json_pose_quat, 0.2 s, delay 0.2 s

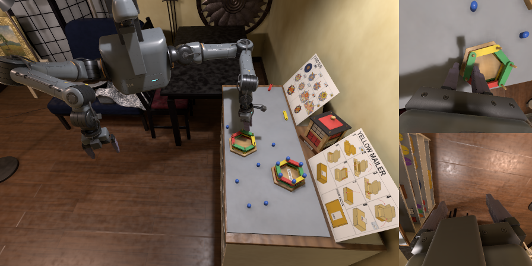R 463 -223 278, 0 0 -100, 0 -100 0, 94. L 377 516 102, 14 15 -98, 74 -68 0, 32. Base. Camera 1121 44 1011, -65 16 -75, 28 96 -4
{"right": {"position": [0.463, -0.223, 0.278], "rotation": [0.000, 1.000, 0.000, 0.000], "gripper": 0.094}, "left": {"position": [0.377, 0.516, 0.102], "rotation": [0.040, -0.910, -0.401, -0.095], "gripper": 0.032}, "base": [0.000, 0.000, 0.000]}

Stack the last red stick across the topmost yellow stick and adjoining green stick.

{"left": {"position": [0.310, 0.579, 0.107], "rotation": [0.045, -0.848, -0.524, -0.071]}}
